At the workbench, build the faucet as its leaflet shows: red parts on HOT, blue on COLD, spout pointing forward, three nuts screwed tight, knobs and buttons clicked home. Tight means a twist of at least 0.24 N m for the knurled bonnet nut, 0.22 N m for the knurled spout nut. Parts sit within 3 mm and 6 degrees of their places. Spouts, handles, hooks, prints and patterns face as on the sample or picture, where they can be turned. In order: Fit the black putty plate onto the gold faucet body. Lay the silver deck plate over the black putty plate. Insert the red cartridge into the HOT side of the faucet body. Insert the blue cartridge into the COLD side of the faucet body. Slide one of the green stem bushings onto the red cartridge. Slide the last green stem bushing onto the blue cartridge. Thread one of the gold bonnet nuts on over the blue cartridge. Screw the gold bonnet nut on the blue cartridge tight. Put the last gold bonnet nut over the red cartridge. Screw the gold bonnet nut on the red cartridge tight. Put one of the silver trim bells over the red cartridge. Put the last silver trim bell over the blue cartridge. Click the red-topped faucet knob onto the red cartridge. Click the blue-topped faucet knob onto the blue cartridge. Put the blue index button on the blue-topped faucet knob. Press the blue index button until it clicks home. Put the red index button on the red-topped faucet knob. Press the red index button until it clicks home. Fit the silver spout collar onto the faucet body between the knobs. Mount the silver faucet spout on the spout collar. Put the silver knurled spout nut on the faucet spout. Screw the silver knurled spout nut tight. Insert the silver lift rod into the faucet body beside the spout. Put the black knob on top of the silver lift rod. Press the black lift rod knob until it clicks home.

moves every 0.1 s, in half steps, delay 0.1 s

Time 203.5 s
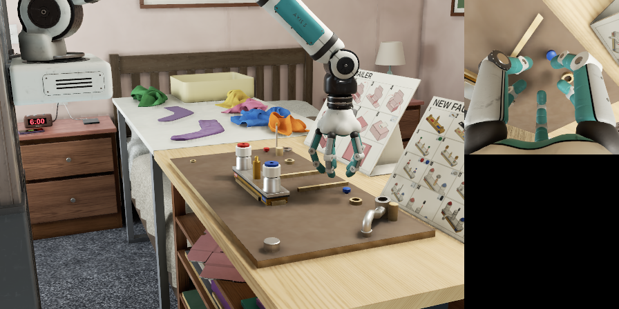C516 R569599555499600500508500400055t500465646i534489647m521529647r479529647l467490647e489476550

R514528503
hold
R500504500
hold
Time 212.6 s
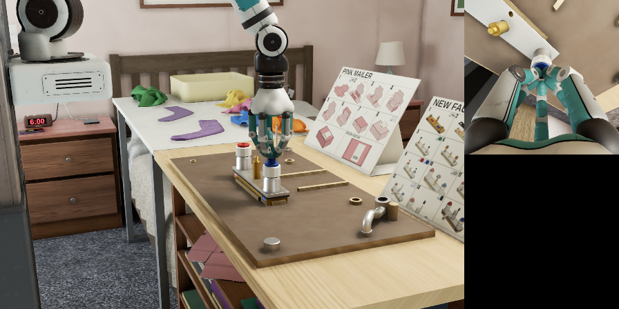C516 R525581544500600500509500400008t500488647i512496647m507510648r493510647l489496647e465437544

Rt500503498i495502497m497495497r503496497l505502497
R499504499t500501501i500500501m500500501r500500501l500500501
R499508499t500500501m501501501r499501501l499500501
R499510499
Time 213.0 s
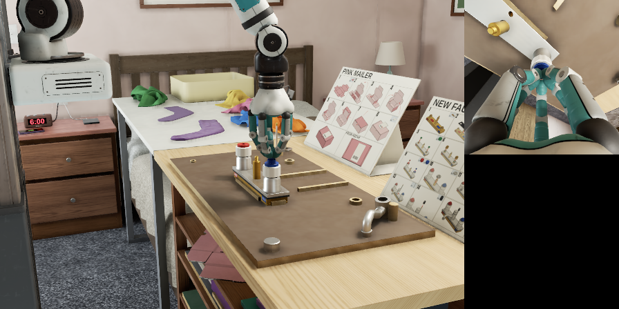C516 R525582544500600500509500400007t500488648i511496647m507509648r493509648l489496647e466437544

R497512500
R497514500l502501499
R496514499
R496518499m499498499r501498499
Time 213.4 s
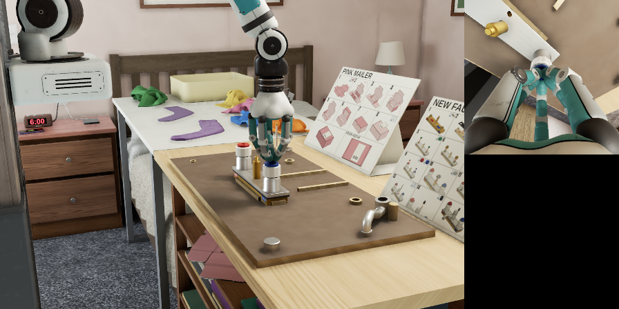C516 R525583544501600500509500400007t500488647i511496647m507510647r493509647l489496647e467438544

R496522499t500502499i497501499l503501499
R496524499r501498499
R496528499t500503499m498498499
R496530499l503501499
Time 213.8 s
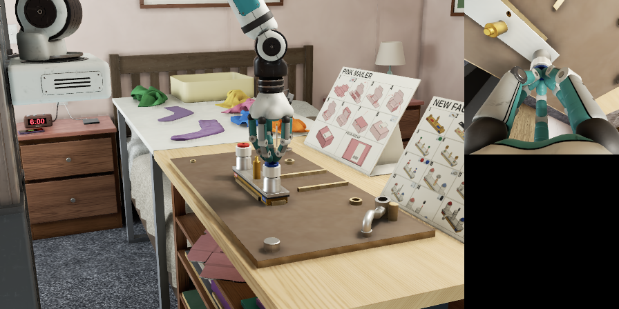C516 R525584544501600500509500400007t500488647i511496647m507509647r493509647l489496647e467438544

Ri496501499r502497499l504501499
Rt500504498i496501498m498497498
Rl504502498
hold
R496518499t500500498i500500498m500500498r500500499l501500498
R496502499t500495498i504499498m502504499r498504499l497499499
R496490501t500491497i508498497m505507498r495508498l492498498
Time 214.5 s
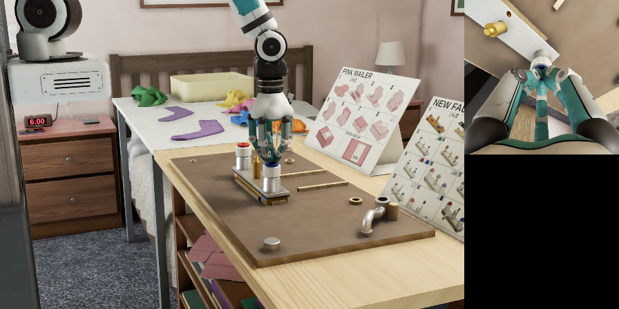C516 R525584544500600500509500400009t500487646i512496646m508510646r493510646l488496646e467438544

R496480507501498501500t500488499i512496499m507510500r491512499l487496499
R498476530500494500500t500491501i509497501m506508501r493508501l490497501
R499482559500488500500t500495502i506498502r496505502
R502488585500484500500m501502501
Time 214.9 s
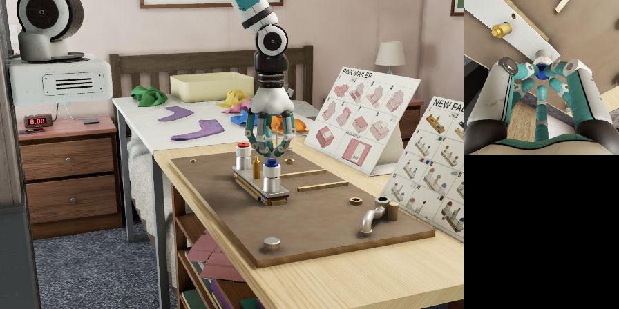C516 R525580549500600500512500401031t500476645i522493645m514519646r486519646l478493646e464436547

R505490599500484500500
R505490605500482500500
R502490605500482500500
R505490605501482499500
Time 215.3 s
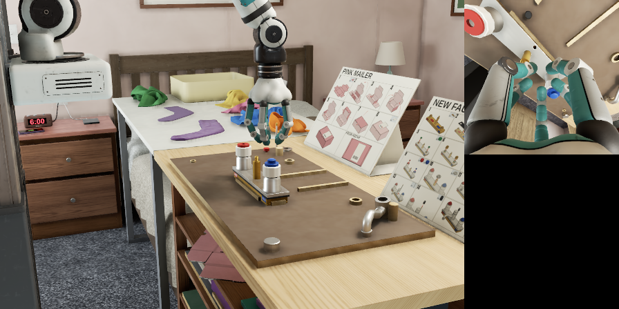C516 R526577573500600499526499404033t500476647i523493646m514520647r485520647l477493646e463436558

R503492603503482500500
R505492605503482500500
R505492605500482500500
R503490603500480500500
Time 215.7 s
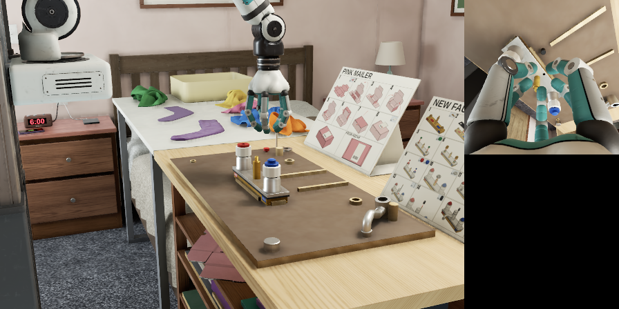C516 R526575593500600500537500407033t500476647i523493646m514520647r485520647l477493646e462439569

R503490603503480500500
R505490605503482500500
R503492603500482500500
R503490603500482500500
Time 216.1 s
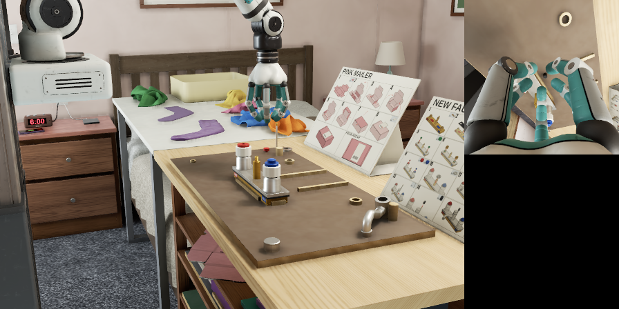C516 R527573616500600499550500413033t500476647i523493646m514520647r485520647l477493646e462443579

R505490602503482500500
R505490602503482500500
R505490602501482499500
R505492605501482499500
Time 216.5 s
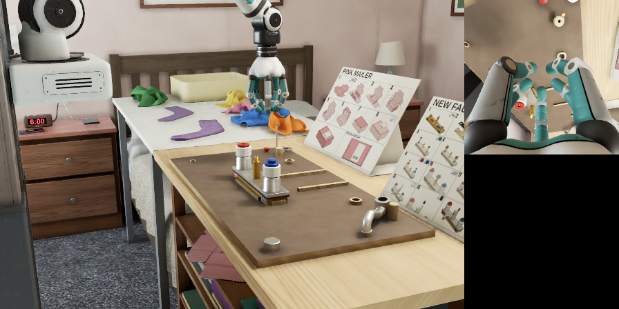C516 R528570638500600500561500421033t500476647i523493646m514520647r485520647l477493646e462451589

R503494603501482501500
R504520583501482501500
R501564552501482499500
R500596525501488499500
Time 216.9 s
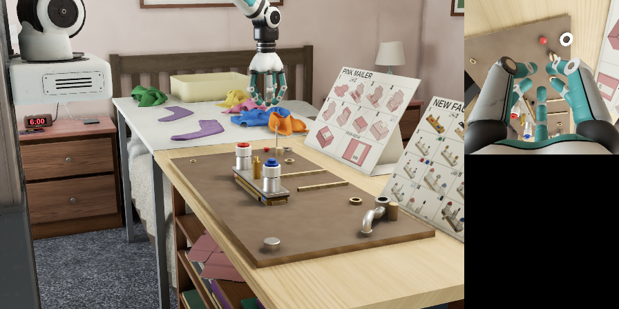C516 R529573659499600499571500430033t500476647i523493646m514520647r485520647l477493646e463464599

R500606511
R500602503
R499594499
R499572499
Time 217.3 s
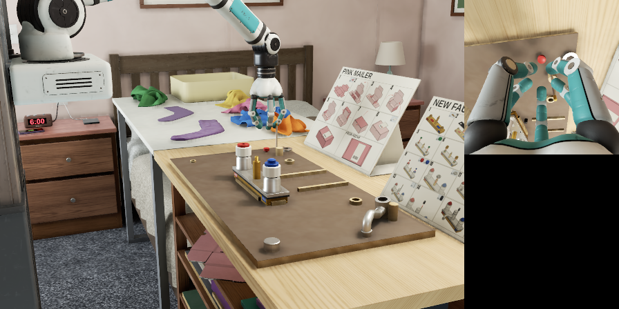C516 R529594661500600500574500433033t500476647i523493646m514520647r485520647l477493646e467479603

R499548496
R500524497
hold
hold
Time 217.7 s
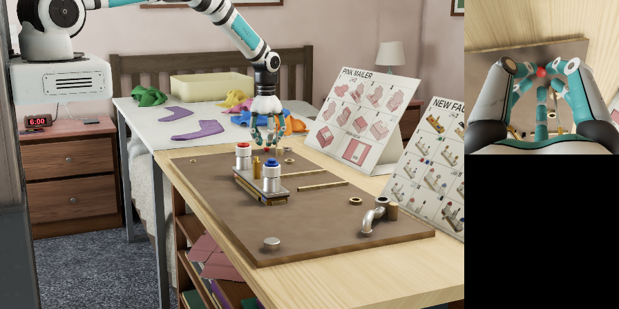C516 R529603661500600500574500433033t500476647i523493646m514520647r485520647l477493646e468484604

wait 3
R499500496
hold
hold
R500500497500498500500
R499510496
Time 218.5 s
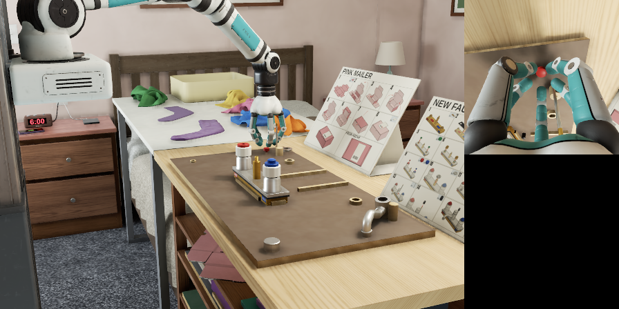C516 R529603661500600500574500433033t500476647i523493646m514520647r485520647l477493646e468483603

R499520496
R497524497
R499522499
R499514499
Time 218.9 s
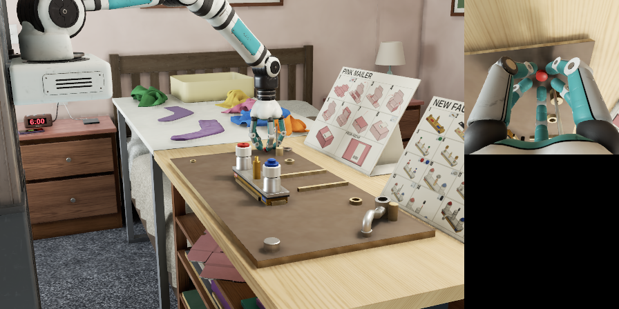C516 R529608661500600500575500433033t500476647i523493646m514520647r485520647l477493646e468487604

hold
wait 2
Rt500503500i498501501m498497500r502497500l503501500
R500502497t500505500i496501501m497496500r503496500l505501500
Rt500505500m497496500r503495500
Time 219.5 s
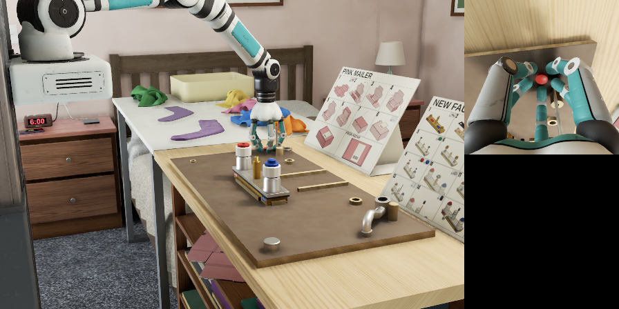C516 R529608661500600500575500433031t500477647i523493647m513519647r486519647l478493647e468487604

Rt500505500i494502500m497496500r504495500l505502500
Rt500505500i494502499m497496500r504495499l505502500
Rt500505500i494502499m497496500r504495499l505502500
Rt500505500i494502500m497495500r503495500l505502500
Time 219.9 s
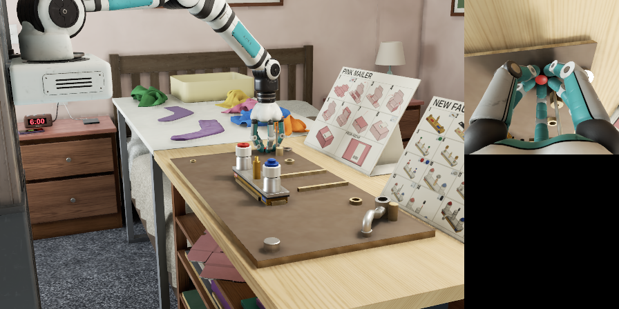C516 R529609661500600500575500433018t500483647i516495647m510514647r490514647l484495647e468488604

Rt500501499i498500499m499498499r501499499l502500499
Rt500503498i495502497m497495497r503495497l505502497
hold
R499494499m497496497r503496497
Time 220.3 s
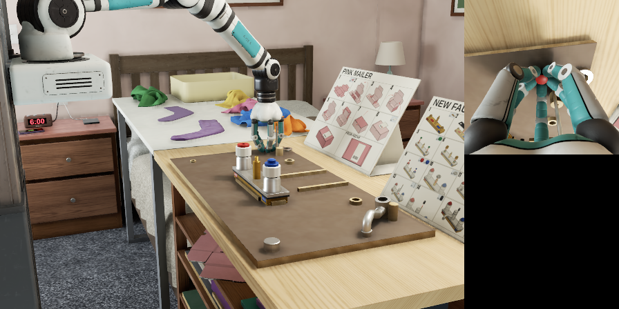C516 R529609661500600500575500433016t500484647i515495647m509513647r490513647l485495647e468488604

R499484499
R499464496
R499440496
R500416494
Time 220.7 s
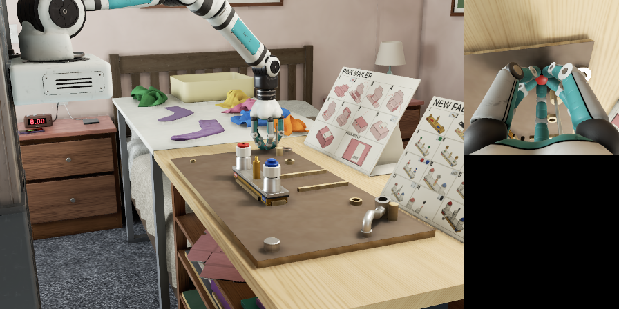C516 R529603661500600500575500433016t500484647i515495647m509513647r491513647l485495647e467481603

R496400490
R494392483
R492392474
R486410455
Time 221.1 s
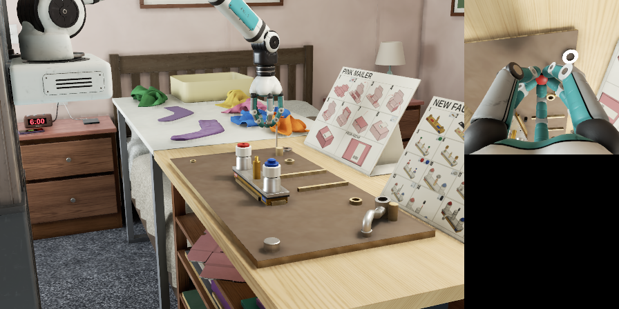C516 R528582659500600500575500433016t500484647i515495647m509513647r491513646l485495647e464464598

R479438431500498500500
R472472409
R470500398
R467516395
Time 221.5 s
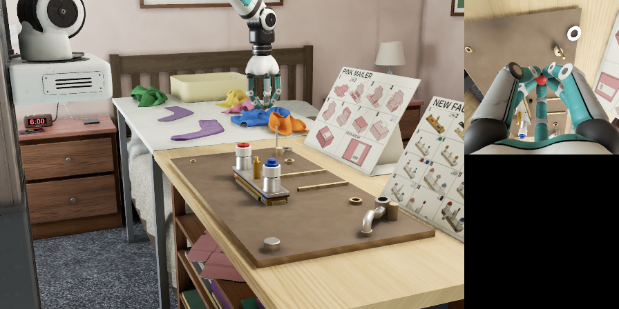C516 R524571643501600501575500434016t500484647i515495647m509513647r491513646l485495647e460448589

R467522392
R467520392
R467520392499498501500
R468520394
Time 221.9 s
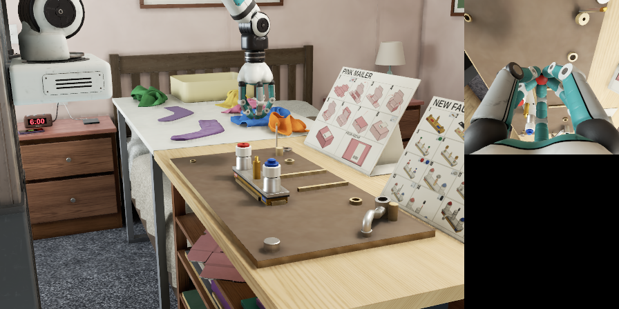C516 R518575621500600501575500434016t500484647i515495647m509513647r491513646l485495647e458440579

R468522394
R470520401
R472520412
R479520433
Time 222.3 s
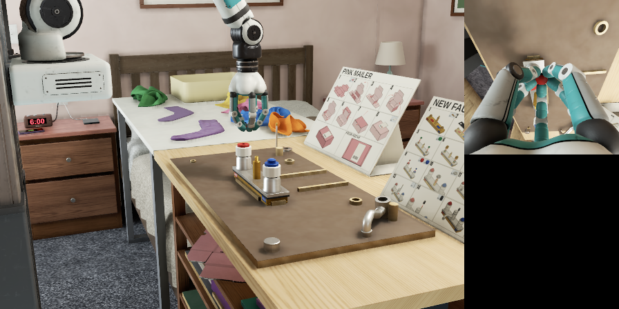C516 R511579599500600500576500435016t500484647i515495647m509513647r491513646l485495647e458435570

R488518459
R493514479
hold
hold
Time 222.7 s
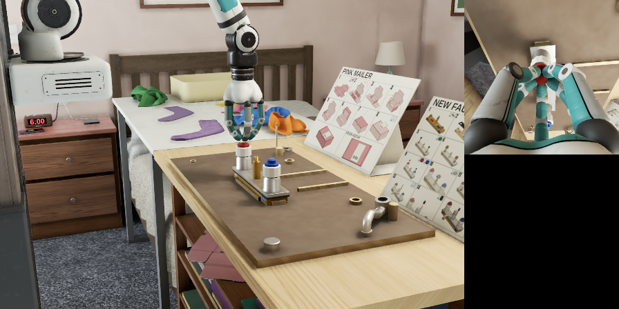C516 R509583592500600500576500435016t500484647i515495647m509513647r491513646l485495647e459435569

Rt500504498i495501497l505501497
hold
R499504499
R500508500
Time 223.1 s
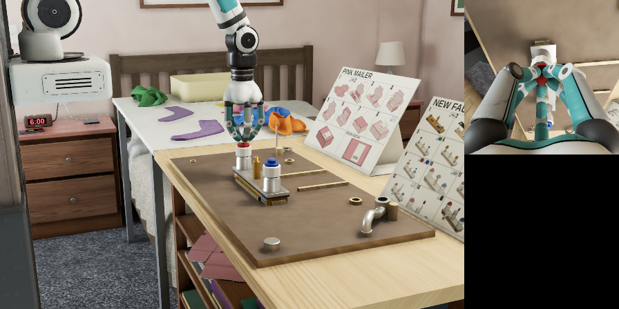C516 R509583592500600500576500435016t500484647i515495646m509513647r491513646l485495646e459436569

R500510500
R499514499
R497512497
hold
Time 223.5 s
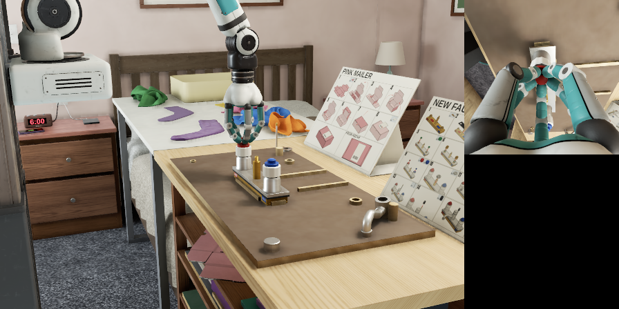C516 R509585592500600500576500435016t500484647i515495646m509513647r491513646l485495646e460437569

R500504497
hold
hold
R499502499
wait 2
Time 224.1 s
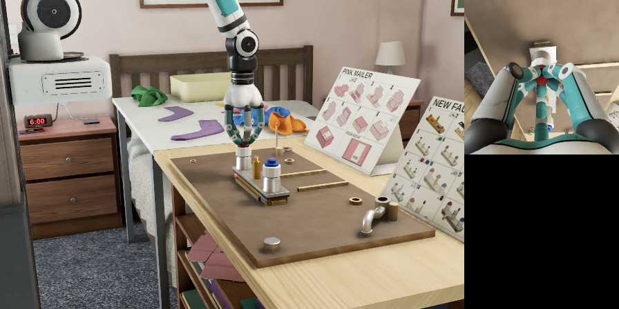C516 R509585592500600500576500435016t500484647i515495646m509513646r490513646l485495646e460437569

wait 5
Rt500502499i497501499m499498499r502498499l503501499
Rt500501500i499500500m500499500r501499500l501500500
Rt500499500i501500500m500501500r500501500l499500500
Rr500501500
Rt500499500m501501500r499501500
Rt500499500i501499500r499501500l499499500
Rt500496500i503499500m503503500r498503500l496499500
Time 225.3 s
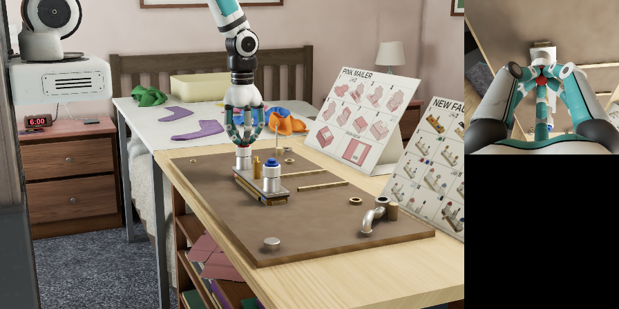C516 R509585592500600500576500435019t500483647i516495646m510514647r489514647l483495647e460437569

Rt500494500i505498500m504505500r496506500l494498500
Rr496506500l493498500
Rr496506500
R499498496i502500500m501501500r499501500l499499500
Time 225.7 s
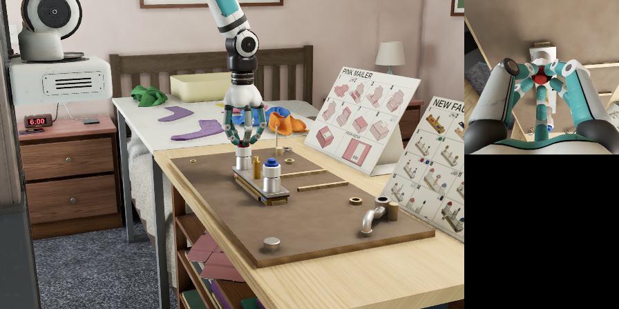C516 R509585592500600500576500435031t500477647i521493646m513519647r485520646l477493646e460437569

R500492497r501499500l501500500
R500486497i501500500
R499484499
R499484499
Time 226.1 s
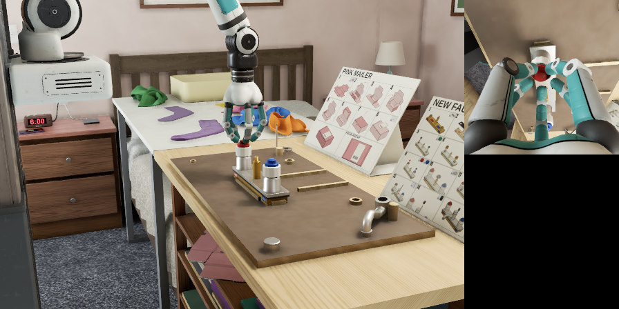C516 R509582592500600500576500435030t500477647i522493646m513519646r486519646l478493646e459435569

hold
R500498497
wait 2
Rt500503500i498501500m499498500r501499500l501501500
Rt500505500i496501500m497496500r503497500l504502500
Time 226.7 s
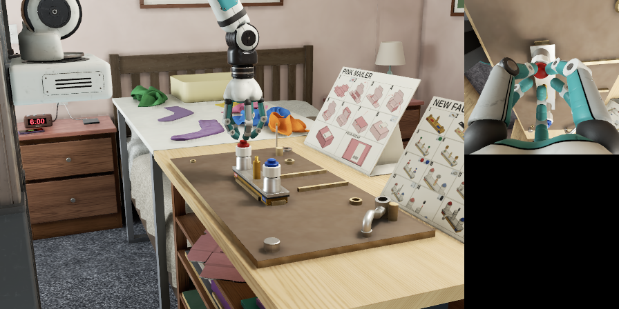C516 R509581592500600500576500435030t500477647i522493646m513519646r487518646l478493646e458435568

Rt500505500i496501500
Rt500506500i495501500m497496500r503496500l504501500
Rt500505500i495502500m497496500r502496500l505501500
Rt500506500i495502500m497496500r502496500
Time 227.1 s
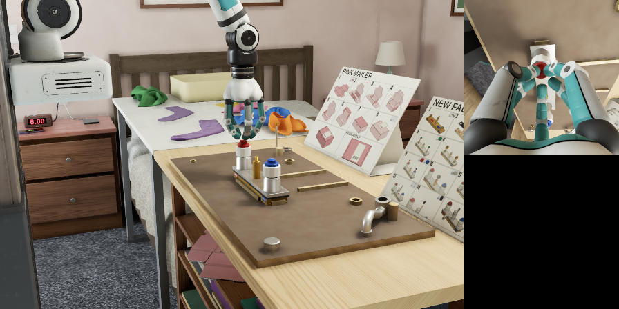C516 R509581592500600500576500435018t500484647i517494647m510514647r490514647l483494647e458435568

Rt500506500i495502500m497496500r503496500l505501500
Ri495502500m497496500r503496500l505502500
Ri496501500m497496500r503496500l505502500
Rt500504497i494501497m497495497r503496497l505502497
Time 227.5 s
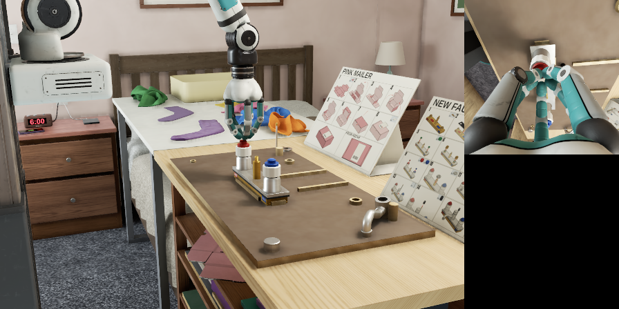C516 R509581592500600500576500435008t500489647i512496647m507510647r493510647l488496647e458435568

Rt500501499i497501499m499498499r502498499l503501499
R497504497r501498500
R497510497
R497512497
R497512497
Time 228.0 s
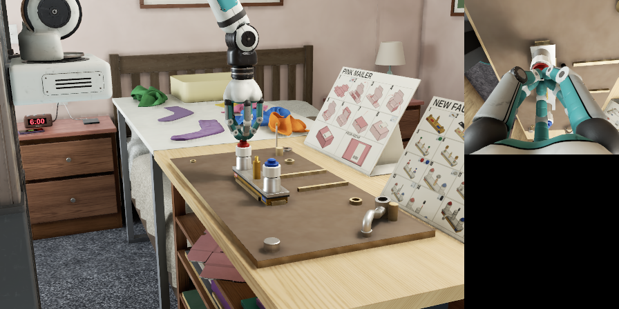C516 R509582592500600500576500435007t500489647i512497647m507510647r493509647l488496647e459436569

R497512497
R497514497
R497518497r501499499
R497522497m498498500r502498499l503501499
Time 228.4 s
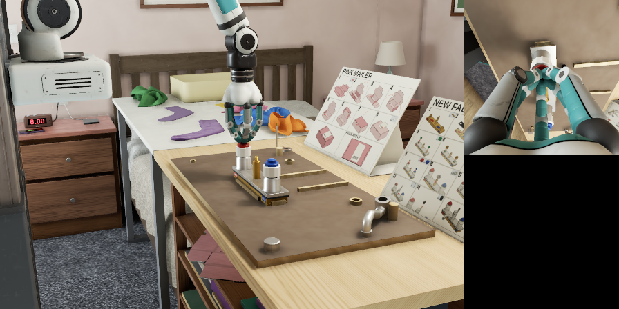C516 R509584592500600500576500435007t500489647i512497647m507510647r493509647l488496647e459436569

R496524496i497501499
R496528496l504501499
Ri496501499m498498499
Ri496501498m498498499l504502499
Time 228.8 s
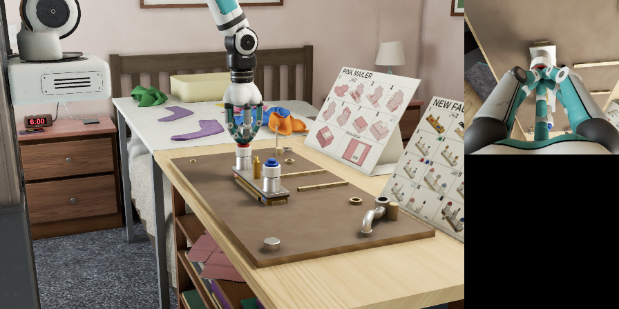C516 R509584592501600500576500435006t500489647i511496647m507509647r493509647l488496647e460436569

Rt500502500r503498499l505502499
Ri495501498
R496524496t500499500i498501498m499500499r501500499l503502498
R496510496t500495500i501500498m501503499r499503499l499500498
R496494496t500492499i504498497m503505498r497506499l496499498
R496480496t500491499i505498498m504506498r496506499l495499498
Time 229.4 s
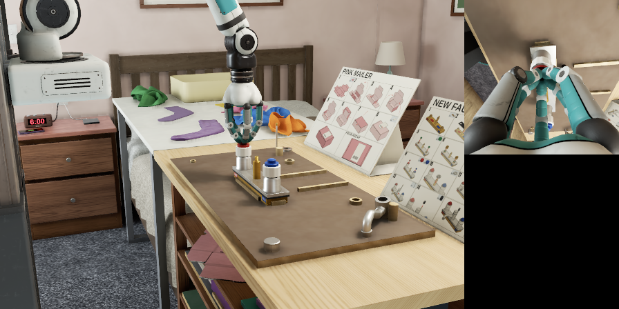C516 R509584592500600500576500435009t500487647i513496647m508510647r493510646l488496647e459436569

R497472497t500495500i505498500m503504500r497504500l495499500
R497476497t500499500i503499502r498502501
R497486497r499500501l498499501
hold
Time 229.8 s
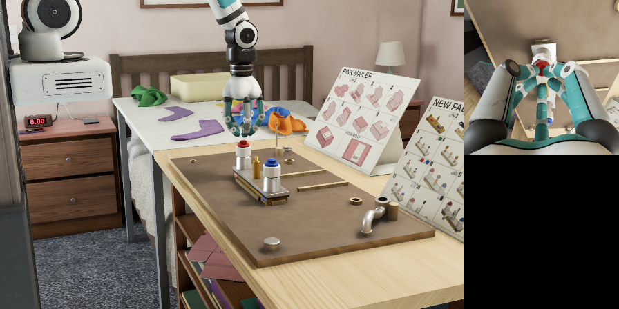C516 R509578592500600500576500435021t500481646i517494646m511515646r489515646l483495646e456433567

hold
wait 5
Rt500500501i501500500m500500501r500501501l499500501
Rt500488504i514496505m507509504r493510504l485495506
Rt500464507i548485506m521529507r479529507l459487508
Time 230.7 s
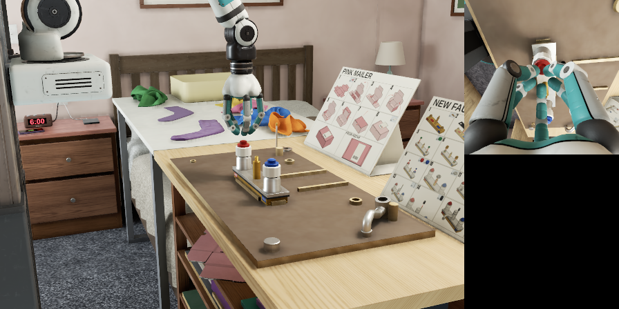C516 R509578592500600500576500435022t500481647i518494647m511516647r489515647l482494647e456433567

Rt500448504i572477497m533545504r467545504l424475494
Rt500447498i575476483m534547497r467545498l421474480
Rt500461493i550484481m525534493r475534493
Rt500478494
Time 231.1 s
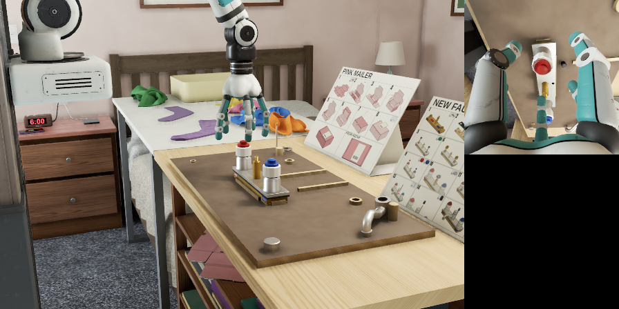C516 R509578592500600500576500435133t500425651i591471645m544561652r457560652l406469644e456433567

Ri512496491l490497491
Ri509497492l495499495
Rl496499496
B501508500
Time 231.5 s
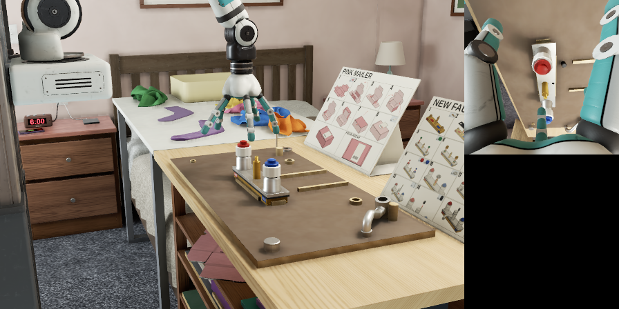C516 R509578592500600500576500435158t500410647i609465632m553572647r447572647l390464631e456433567

Ri502499498 B502522500
B502536500
B503542500
B503537500
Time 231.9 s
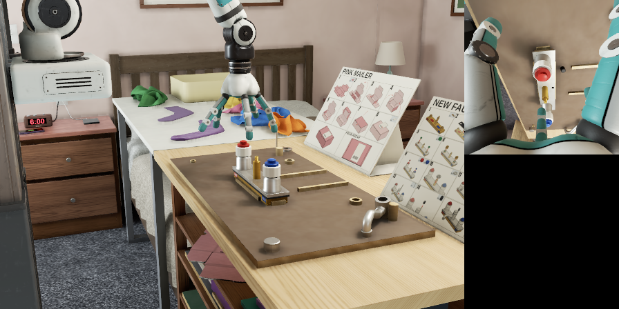C516 R506578601500600500576500435158t500410647i612464629m553573647r447572647l387464629e452433580

B502522500
hold
hold
hold
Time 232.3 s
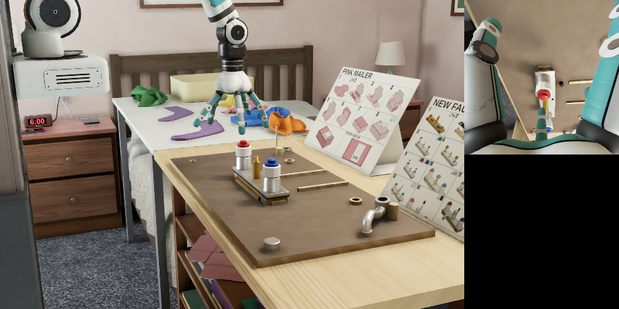C516 R503578609500600500576500435158t500410647i612464629m553572647r447572647l387464629e451433585

hold
hold
hold
hold
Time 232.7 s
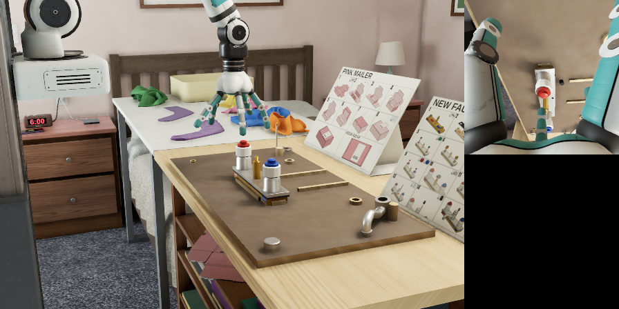C516 R504578609500600500576500435158t500410647i612464629m553572647r447572647l387464629e451433585

hold
R503494503t500502500m499499500r501499500
R508488511500502500500t500506500m497496500r503496500
R524494530500504500500t500509500m495493500r505493500
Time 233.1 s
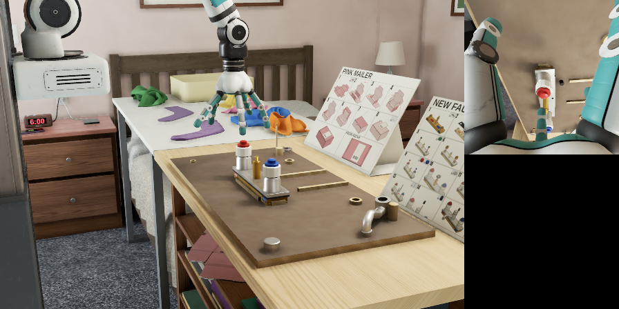C516 R504577610500600500576500435158t500411647i612464629m552572647r448572647l387464629e450433585

R539508548500504500500t500510500m494492500r506492499
R552522564500504500500t500510500m494492499r506492499
R556532571500506500500t500508500m494492500r506492500
R557538570501506499500t500506500m494491500r506492500
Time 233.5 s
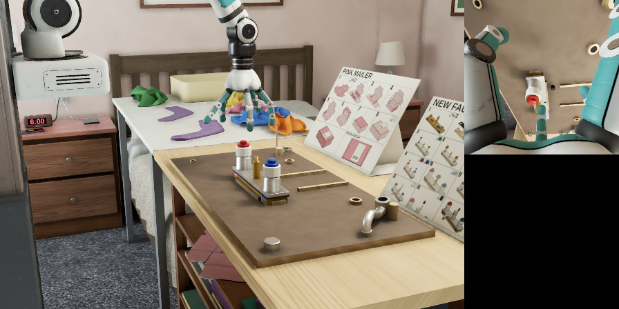C516 R513580622499600499573500432137t500424647i612464629m545562647r455562647l387464629e457441593

R557540570501506499500t500505500m493491500r506491500
R556542571501506499500t500506500m493491500r506491500
R556542571501506499500t500507500m493491500r507491500
R555542570501506499500t500508500m494491500r507491500
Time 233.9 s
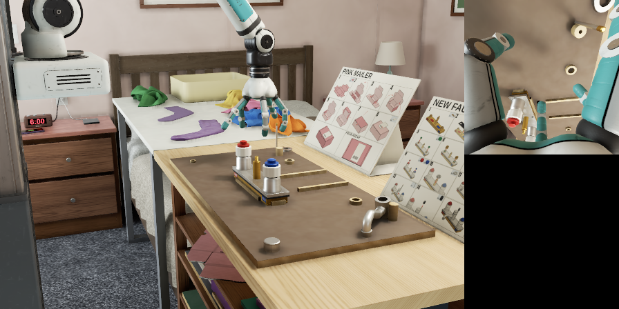C516 R525588638499600499570500429115t500431647i612464629m537551647r462552647l387464629e465456601

R555542570501506499500t500508500m493491500r507491500
R555544570501506499500t500508500m493490500r507491500
R556544568501506499500t500508500m493490500r507490500
R550542563501506499500t500508500m493490495r507490496
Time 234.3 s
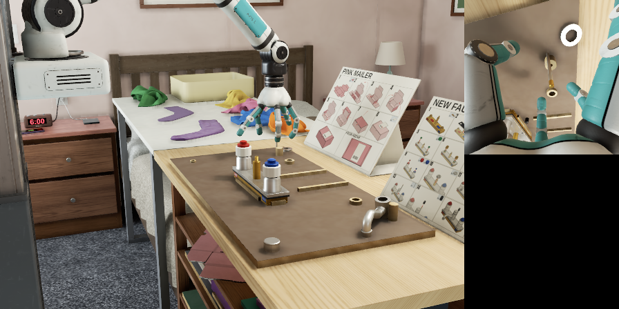C516 R537597653499600499567500426091t500441647i612464629m529541647r470541647l387464629e470477609

R543538553501506499500t500509500m493490491r507490491
R531528534t500510500m493491488r507491488
R515520519t500511497m497496494r503496494
R507508507t500511493m498497494r502497494
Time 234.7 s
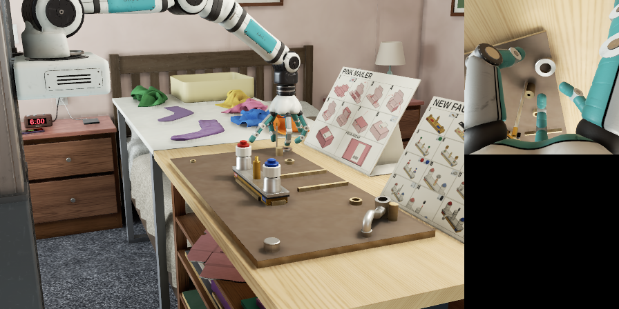C516 R545605663499600499564500423063t500452647i612464629m520528637r479529637l387464629e472495612

Rt500511490m498498497r502497497
Rt500511489r502497497
Rt500511495i499500501m497496497r503496497l501500501
Rt500499501i501500500m500499499r500499499l500499500
